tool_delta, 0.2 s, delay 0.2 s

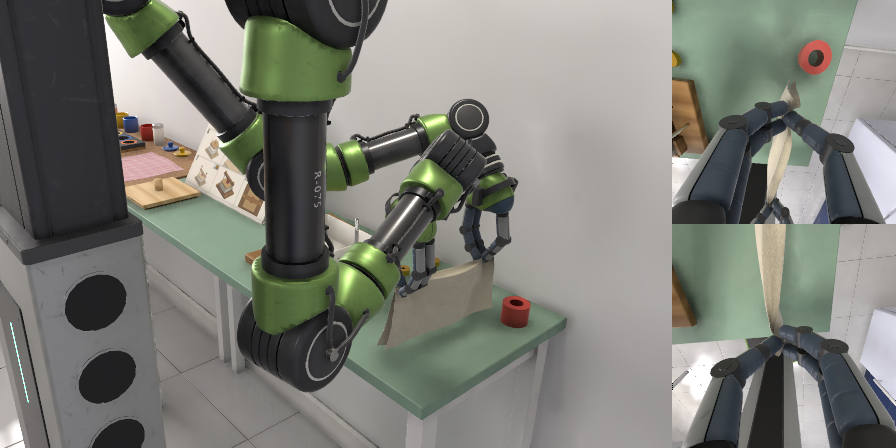R 122 482 890, 1 100 0, 65 0 -76, 0, tips 0 -10 145, 12 3 146, -12 4 147. L 275 483 1020, -1 100 0, 65 1 -76, 0, tips 0 8 146, 12 -4 147, -12 -3 147. Base. Camera 631, 0 39 92, 100 -1 0

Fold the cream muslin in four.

R500500500500500500500t500514494i500490495m500489495 L500500500500500500500t500485493i500509495m500512494 B500500500
